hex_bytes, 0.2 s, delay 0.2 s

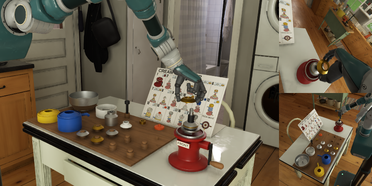R 188 299 993, 0 100 0, 100 0 -5, 53, tips 15 12 125, 24 80 126, 6 80 125, -10 41 61, -21 40 55. Camera 1329, 0 27 96, 100 -2 0

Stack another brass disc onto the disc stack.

7F6811835800800800997800800800800800800800800800800800800800800800
